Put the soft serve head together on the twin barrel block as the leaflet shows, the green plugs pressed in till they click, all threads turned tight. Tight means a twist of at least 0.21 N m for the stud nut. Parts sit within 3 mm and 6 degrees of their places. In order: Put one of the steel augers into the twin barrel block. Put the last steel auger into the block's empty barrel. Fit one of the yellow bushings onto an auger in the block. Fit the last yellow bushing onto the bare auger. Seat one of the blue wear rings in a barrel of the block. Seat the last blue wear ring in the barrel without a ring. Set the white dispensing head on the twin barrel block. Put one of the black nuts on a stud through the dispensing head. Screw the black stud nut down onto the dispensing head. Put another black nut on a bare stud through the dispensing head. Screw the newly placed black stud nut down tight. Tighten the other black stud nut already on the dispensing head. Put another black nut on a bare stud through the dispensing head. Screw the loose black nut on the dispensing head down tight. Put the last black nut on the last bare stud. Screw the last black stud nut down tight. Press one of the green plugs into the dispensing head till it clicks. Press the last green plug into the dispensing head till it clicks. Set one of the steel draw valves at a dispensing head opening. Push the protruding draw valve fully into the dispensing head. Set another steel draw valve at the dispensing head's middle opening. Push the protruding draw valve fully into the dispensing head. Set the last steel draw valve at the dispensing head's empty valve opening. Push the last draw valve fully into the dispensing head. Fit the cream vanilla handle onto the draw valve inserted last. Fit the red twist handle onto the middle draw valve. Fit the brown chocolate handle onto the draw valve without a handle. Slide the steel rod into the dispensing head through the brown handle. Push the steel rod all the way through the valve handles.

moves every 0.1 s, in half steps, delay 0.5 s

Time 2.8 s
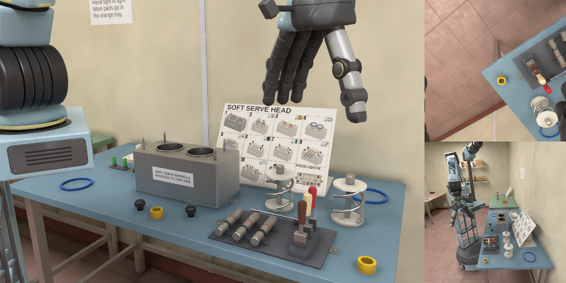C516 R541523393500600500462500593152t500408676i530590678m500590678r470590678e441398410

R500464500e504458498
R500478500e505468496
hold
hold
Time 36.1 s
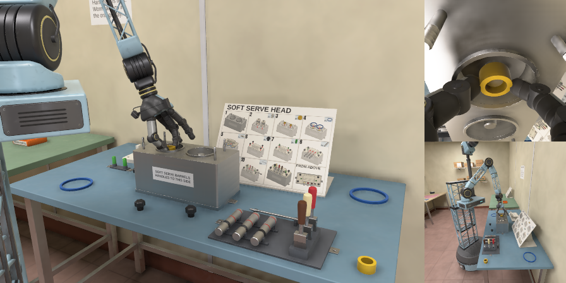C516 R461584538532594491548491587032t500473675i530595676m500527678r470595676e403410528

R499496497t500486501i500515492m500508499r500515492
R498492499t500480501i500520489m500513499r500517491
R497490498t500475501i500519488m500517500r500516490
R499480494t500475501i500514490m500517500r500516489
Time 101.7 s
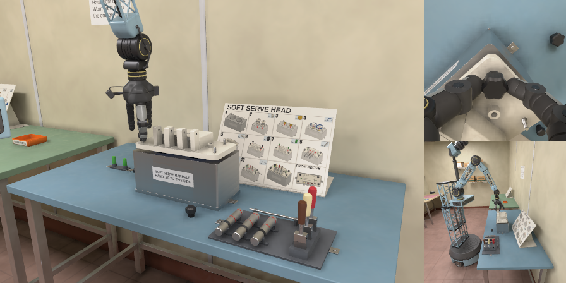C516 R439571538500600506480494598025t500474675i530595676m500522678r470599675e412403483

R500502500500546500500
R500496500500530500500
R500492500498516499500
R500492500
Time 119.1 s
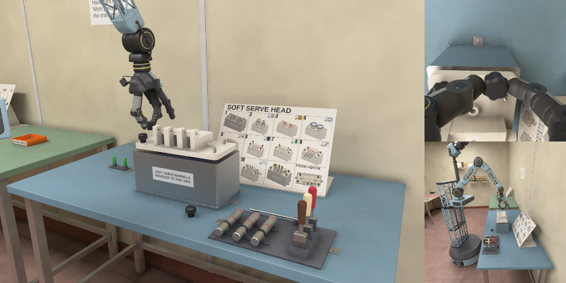C516 R445563555504600507550492587024t500476676i530599675m500523678r470598675e399404492

R581480423499500502500
R581484423
R581490423e535500470
R581496423
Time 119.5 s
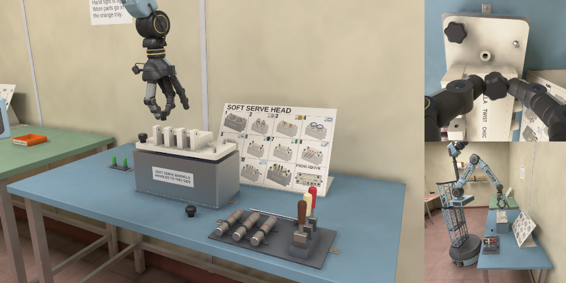C516 R460553540503600506549493587024t500476676i530599675m500523678r470598675e405398480

R580508425497500501500
R577524426
R568546437
R555562447
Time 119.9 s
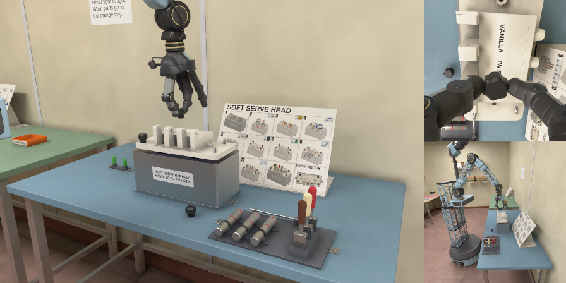C516 R477550525503600506549494587024t500476676i530599675m500523678r470598675e413397472

R539562461
R529548473499502497500
R513526487
hold
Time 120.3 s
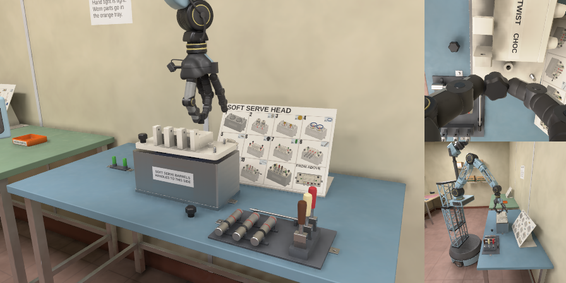C516 R492553511502600505549495587024t500476676i530599675m500523678r470598675e421399468

hold
hold
R501512498
R501524498
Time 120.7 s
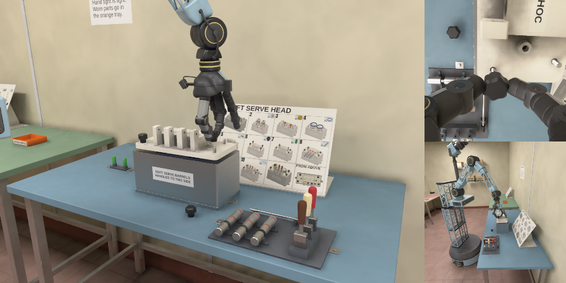C516 R500565504502600504550495587024t500476676i530599675m500523678r470598675e432407468

R501530498
R502524501
R500518500501502498500
R500514500501508498500
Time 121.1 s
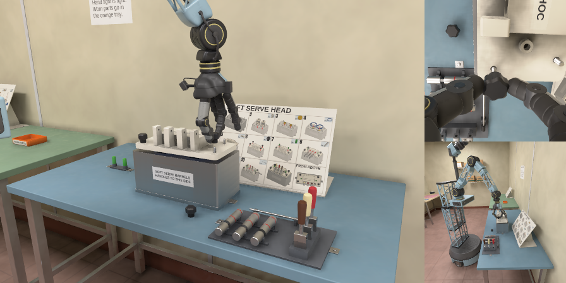C516 R500565504503600504550495586024t500476676i530599675m500523678r470598675e432407468

R500508500500524500500
R500502500500538500500
R500502500500552500500
R499502502500560500500
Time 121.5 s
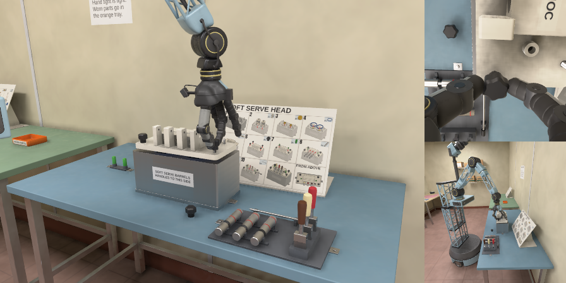C516 R500571504503600504550495586024t500476676i530599675m500523678r470598675e435410469

R499502502500564500500
R499502502500562500500
R500502500500556500500
R500502500500546500500
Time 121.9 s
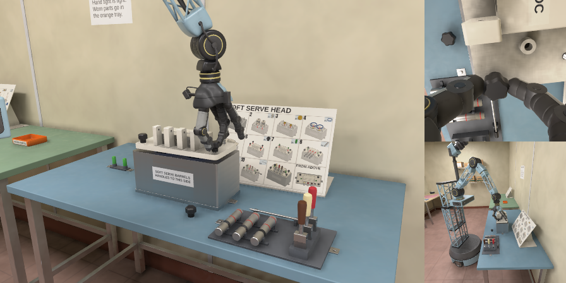C516 R500572504504600504570495571024t500476676i530599675m500523678r470598675e433411473

R500496500498530499500
R500492500498516499500
hold
hold
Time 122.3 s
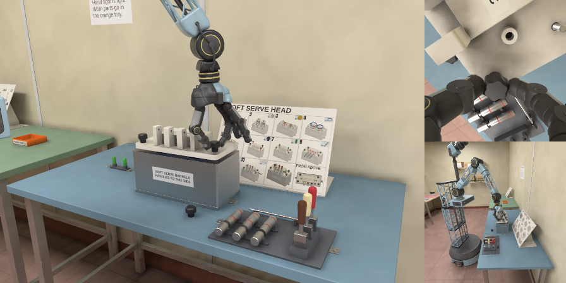C516 R500572504505600502593495535024t500476676i530599675m500523678r470598675e429412480

R500494500
hold
Rt500506498i500499500m500491497r500499500
R500496500t500502499m500497499
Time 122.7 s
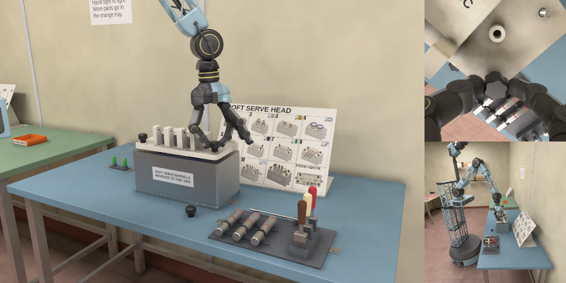C516 R500571504505600500598495521024t500476676i530599675m500523678r470598675e426412483

R500498500500502500500t500499500i500501500m500501500r500501500
Ri500501500r500501500
Rt500499500m500501500
R498502499m500501500
R500504500501502503500t500497500m500503500
R503502499499510513500t500493500i500508495m500506500r500508495
R507498500497520524500t500490500i500514491m500509500r500515491
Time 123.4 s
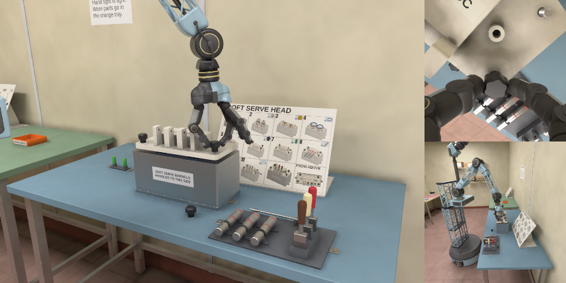C516 R500571504505600500598495521027t500474676i530599675m500524678r470599675e426412483

R511500497497526531500t500489500i500519487m500511500r500520487
R511506497499530535500t500491500i500516489r500515489
R512516496501532536500i500512491r500510492
R512522496502530534500i500506495e564562493
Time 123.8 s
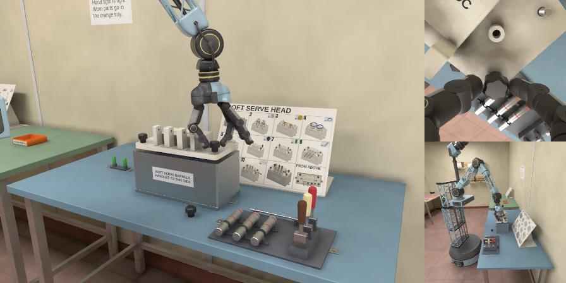C516 R500571504504600501598496519031t500472676i530599675m500527678r470599675e427412483

R509522496502524530500t500499500i500503497r500505496
R506518499504520524500r500504497
R504512498503512514500i500504497
hold
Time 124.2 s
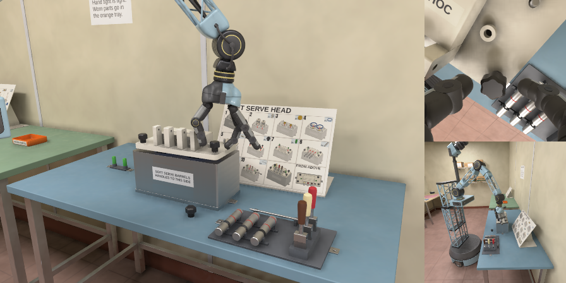C516 R501572504482598500598518500053t500461676i530620661m500538678r470619662e434419483

Ri500502498r500501499
Ri500501499
R503498502
R522498518r500502498
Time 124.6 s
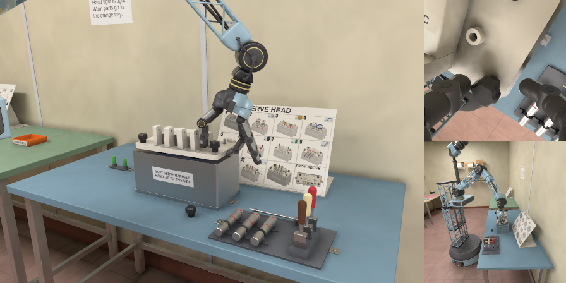C516 R503576503463593506591537484056t500459676i530622659m500539678r470624658e447432481

R540498530
R553500521
R553502498
R542500470t500504499
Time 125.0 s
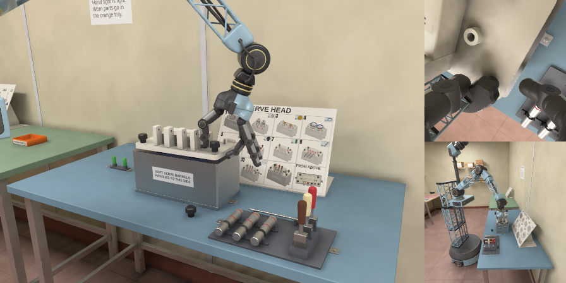C516 R503576503463593507591537484056t500459676i530625657m500539678r470623658e447432481

R524500447
R498500435t500504499
R473502431
R453502466t500494502
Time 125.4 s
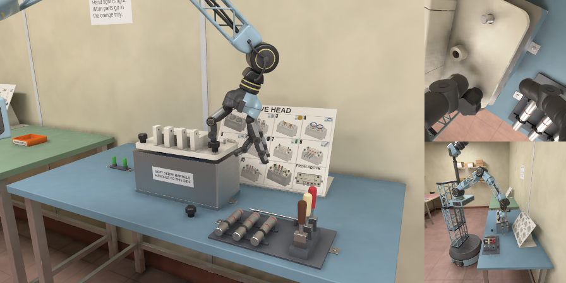C516 R512576508463593506591538484059t500456676i530625657m500539678r470623659e451438482

R448500500t500492502
R456500532
R471500553500498500500t500491502
R498498567t500492501e490514531
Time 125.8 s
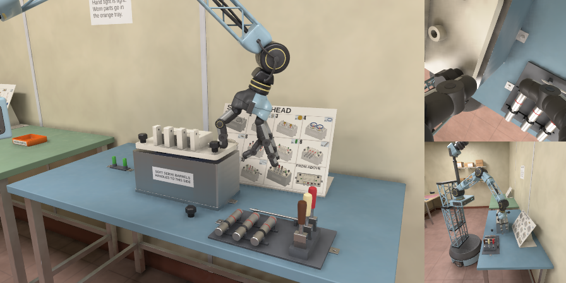C516 R514576498463593507591538483049t500467674i530625657m500539678r470623659e453436477

R526498561e502528527
R544500528e516534512
R548502495t500502500
R539500468t500504500
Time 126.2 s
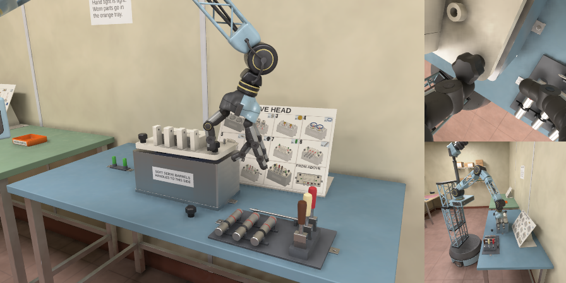C516 R505576500463593507591538485058t500457676i530625657m500539678r470623659e449432479

R523500448t500506499
R499500433t500507499
R472502428500496500500
R452504449
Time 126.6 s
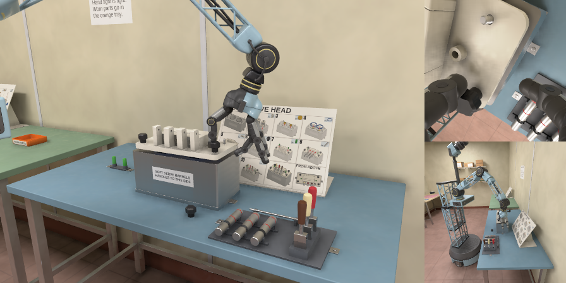C516 R512576508463593506591538485061t500454677i530625657m500539678r470623659e451438482

R447500498t500492502
R458500533t500494501
R471500553t500493501
R498500567t500493501
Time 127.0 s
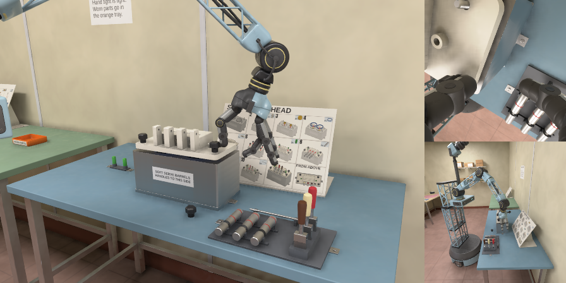C516 R514576498463593507591538482048t500467674i530625657m500539678r470623659e453437478

R523498564t500499500
R543500529t500503500
R547500497t500503500
R538500470t500504500
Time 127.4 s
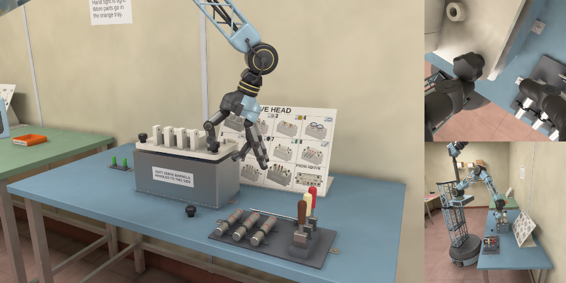C516 R505576499463593507591538485058t500457676i530625657m500539678r470623659e449432479

R523500448t500505499
R499500433t500506499e503486481
R472502428
R452502456t500495501
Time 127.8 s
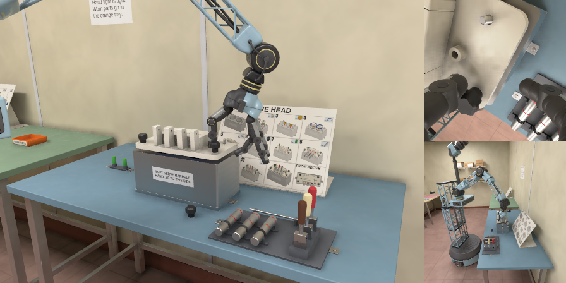C516 R512576508463593506591538484061t500455677i530625657m500539678r470623659e451438482

R446500499t500492502
R458500533t500494501
R468500551t500492501
R484498549t500493501
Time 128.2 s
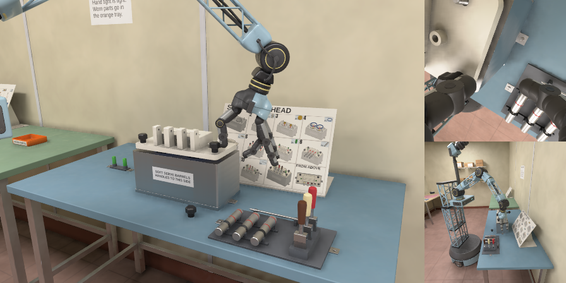C516 R514576498463593507591538482048t500467674i530625657m500539678r470623659e453437478

R495498530
R501500503
R501500494t500502500
R503500499t500503500
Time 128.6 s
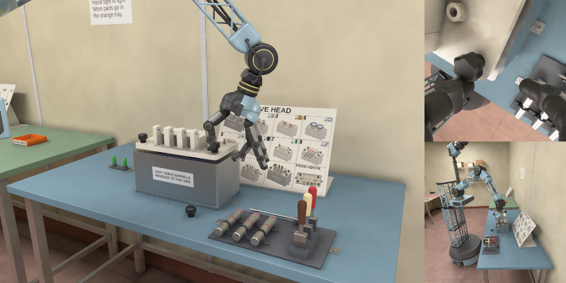C516 R505576499463593507591538485058t500457676i530625657m500539678r470623659e449432479

R515500517t500504500
R529498530
R543500522t500506499
R549500500
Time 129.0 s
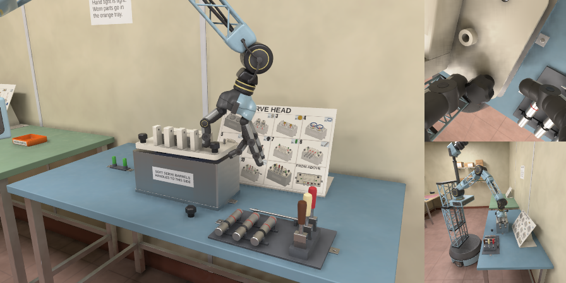C516 R505576503463593507591538485059t500456676i530625657m500539678r470623659e448433481

R542500470t500508498
R526500448t500508498
R497502434t500505499
R472502433
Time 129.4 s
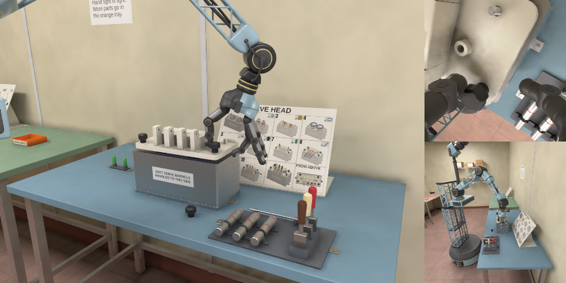C516 R509576508463593506591538484060t500455677i530625657m500539678r470623659e450436482

R454500471t500496501
R450500504t500495501
R459500531t500494501
R473500551t500492502e480498528
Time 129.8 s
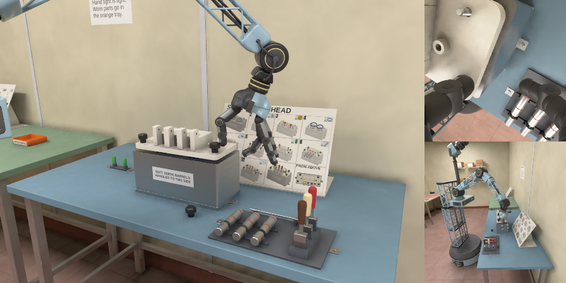C516 R515576501463593507591538483049t500466674i530625657m500539678r470623659e453438478

R495500565t500491502e488510530
R516498562e497520527
R531500534500502500500e510526514
R537500512t500502500
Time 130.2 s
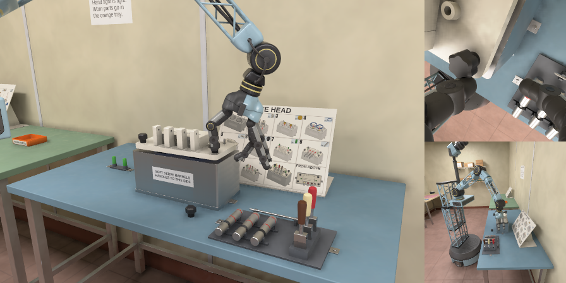C516 R507576497463593507591537484050t500465674i530625657m500539678r470623659e450432477

R538500496t500503500
R538500481t500505499
R526502462
R515500450t500505499
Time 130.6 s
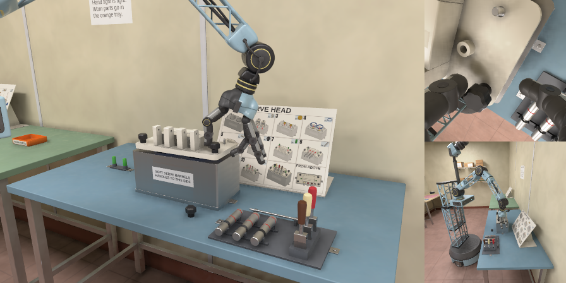C516 R508576508463593507591537485060t500456676i530625657m500539678r470623659e449435482

R494500442
R476502447
R466500472t500496501
R458500488t500495501
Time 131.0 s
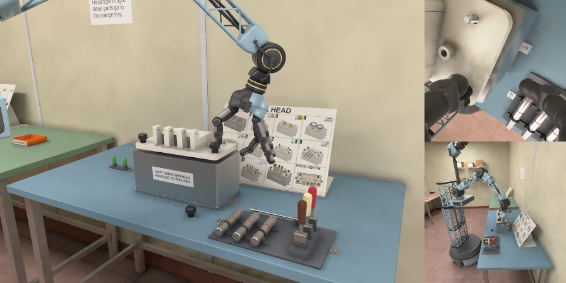C516 R515576507463593508591538484056t500459676i530625657m500539678r470623659e453439481

R459500505t500495501
R463500522t500494501
R474500538
R485498543
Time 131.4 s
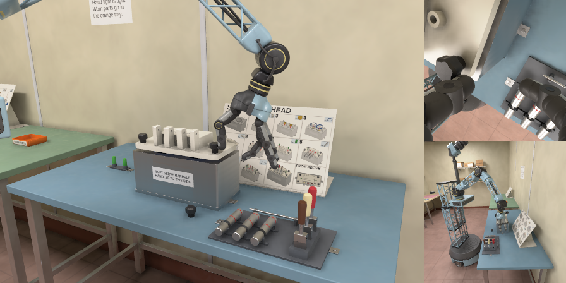C516 R513576496463593508591538484052t500464675i530625657m500539678r470623659e453435477

R494498532t500499500
R500500512t500501500
Rt500502500
Rt500503500
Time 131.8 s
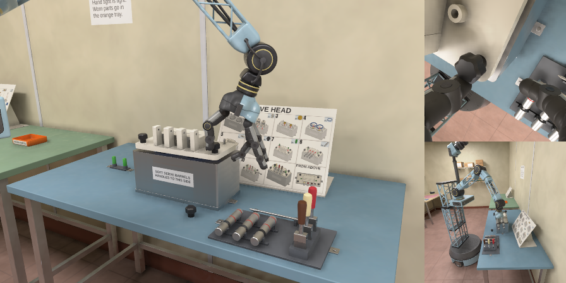C516 R505576499463593507591537485058t500457676i530625657m500539678r470623659e449432478

hold
Rt500504499
R497492501t500501499m500497500r500502498
R489480503m500495500
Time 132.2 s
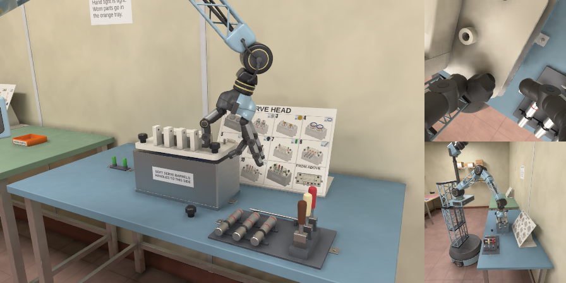C516 R505576503463593507591537485059t500456676i530625657m500539678r470623659e448432480

R483462504499492497500m500495500
R486444503498476492500m500495500
R492438505500458486500t500503500i500499501m500495499r500502498e449452510
R494454506501442479500t500513498i500495504m500483495r500499500
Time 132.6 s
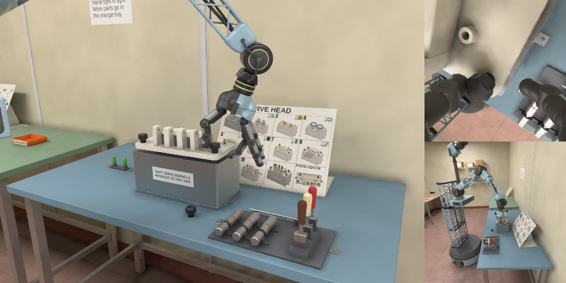C516 R504576503463593507591537485057t500457676i530625657m500538678r470623659e448432480

R493474503502434478500t500502500i500500499m500499500r500503497
R493488503503432476500t500502500i500501499
R494496501508432476500t500503501
R494500501509432478500t500508499i500499502m500490497r500503497
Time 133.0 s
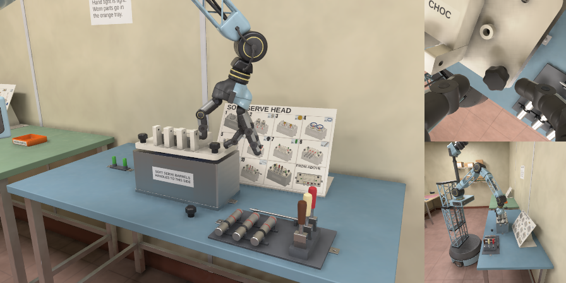C516 R502565503468595502595532499050t500458676i530625657m500532678r470622660e441423480

R496504500513432480500t500500501i500501500m500501500r500504496
R496506500516432482500t500501501r500504496
R494506499518436483500r500503497
R495508497518442486500t500501500
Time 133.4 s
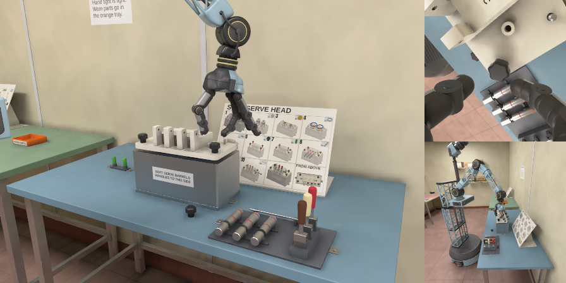C516 R501562504486599494588515545042t500464675i530624657m500530678r470621660e432414480

R497514498515452491500r500503497
R499526497510468495500r500503497
R500536500507484497500r500503497
R498540499504494500500r500503497
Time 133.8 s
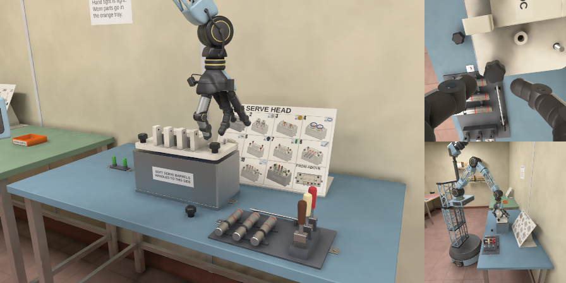C516 R501563504501600502557498582040t500467676i530624658m500530678r470619662e431408471

R497532501502498501500r500504496
R501516498
Rr500506495
hold
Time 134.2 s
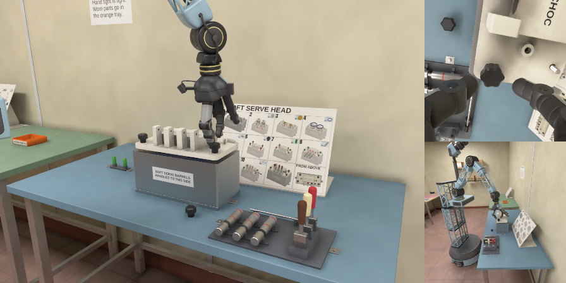C516 R500567504504599510535489593040t500468676i530623658m500530678r470617664e435407463

hold
Rr500505496
Rt500501500m500499500r500507494
Rt500505500m500496500
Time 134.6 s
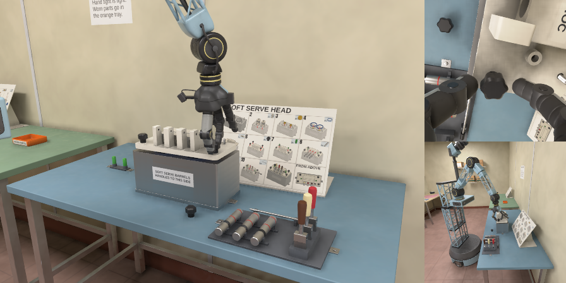C516 R500572504504599511533488594040t500468676i530623658m500530678r470615665e439410463

Rt500508500m500492500
Rm500490500
Rt500505500m500496500
Rt500501500m500501500
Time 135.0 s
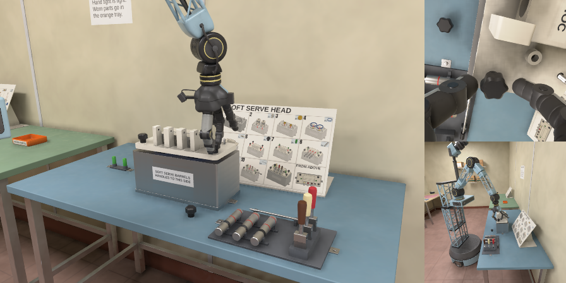C516 R500572504504599511534488593039t500468676i530623658m500530678r470621660e439410462

Rt500510496i500499500m500486495r500498501
Rt500520492i500496503m500471487r500495504
R500500500500504500500t500529487i500493505m500460479r500493506
R500498500500528500500i500494505r500492506
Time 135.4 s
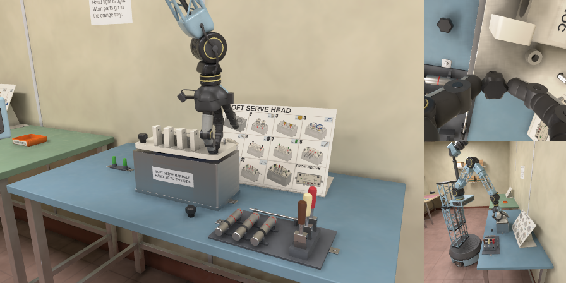C516 R500572504504599511534488593027t500473676i530623658m500523678r470625657e439410462

R499498502500558500500i500496503m500461480r500492506
R499498502500574500500i500498501r500492506
R499498502500574500500i500498501r500492505
R499498502500550500500r500492505
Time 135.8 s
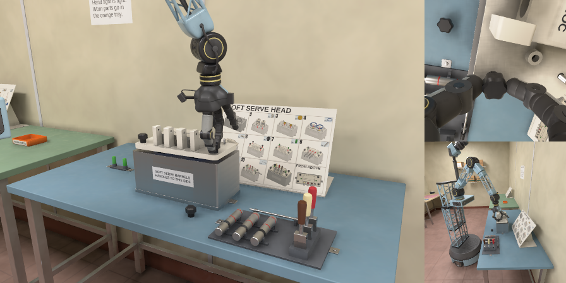C516 R500573504504599511534488593023t500475675i530615665m500521677r470620661e439410463

Rr500492505
R500498500i500504498r500492505
hold
R500498500498504499500
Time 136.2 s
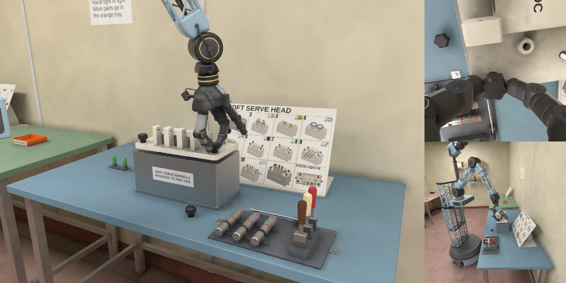C516 R500573504508599509572489568023t500475675i530606672m500521677r470610669e433410471

R500498500500528500500
R499498502500556500500i500498501e466506550
R499498502500574500500
R499498502498574499500
